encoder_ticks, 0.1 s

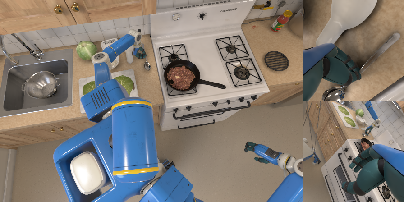R joints 49 68 -26 84 115 -100 -71, 530 -314 1195, 0 0 -100, -17 99 0, 38, tips 15 20 124, 21 74 125, 4 74 125. L joints 12 69 -15 61 81 -78 134, 479 617 926, 58 -36 -73, 70 -26 67, 0, tips 16 -41 124, 21 -53 125, 5 -53 125. Torso joints 750. Base. Camera 105 -109 2054, 18 31 -93, 85 -53 -1
2602,2823,1750,3008,3355,913,1240,38,15,20,124,21,74,125,4,74,125,2186,2829,1880,2737,2972,1156,3572,0,16,-41,124,21,-53,125,5,-53,125,750,0,0,2048

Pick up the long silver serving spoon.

2602,2824,1751,3009,3355,913,1241,38,16,20,124,21,74,125,4,74,125,2097,2829,1963,2766,3050,1210,3521,0,20,-75,104,19,-30,113,5,-42,118,750,0,0,2048
